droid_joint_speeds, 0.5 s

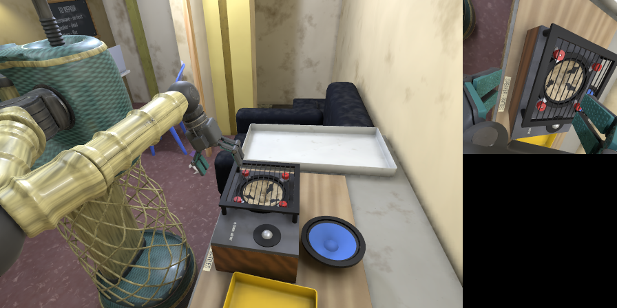R joints 96 47 89 133 -106 -87 -8, 604 -90 1092, 37 3 -93, 92 8 37, 112. Torso joints 716. Base. Camera 854 -664 1551, -30 78 -56, 95 31 -8

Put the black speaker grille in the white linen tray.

[-0.10, -0.01, -0.05, -0.03, -0.13, 0.05, -0.01, 0.59, 0.002, 0.000, 0.000, 0.000]
